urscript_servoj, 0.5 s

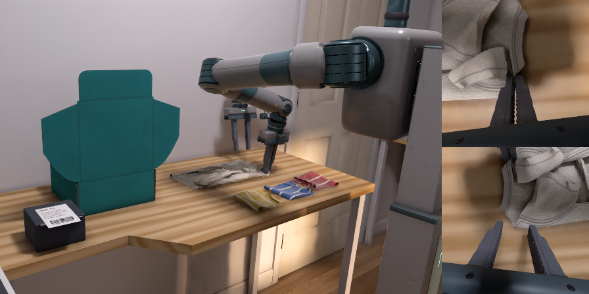R joints 82 19 -100 74 -82 79 -104, 639 -84 68, -21 6 -98, 38 92 -2, 44. L joints 81 5 -112 104 -112 74 99, 488 -59 17, 12 3 -99, -10 -99 -4, 4. Torso joints 788. Base. Camera -434 1235 547, 64 -71 -27, -73 -68 6
servoj([1.4300, 0.3370, -1.7503, 1.2974, -1.4325, 1.3875, -1.8137]) # right
rq_move(167) # right
servoj([1.4173, 0.0901, -1.9547, 1.8143, -1.9482, 1.2878, 1.7317]) # left
rq_move(246) # left
set_torso([0.788])
set_base([0.000, 0.000, 0.0000])

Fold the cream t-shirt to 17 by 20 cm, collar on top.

servoj([1.4171, 0.3676, -1.8253, 1.4697, -1.6164, 1.2275, -1.9127]) # right
servoj([1.4268, 0.0681, -2.0252, 1.9444, -2.1895, 1.3484, 1.9483]) # left
rq_move(255) # left
set_torso([0.787])
set_base([0.000, 0.000, -0.0001])
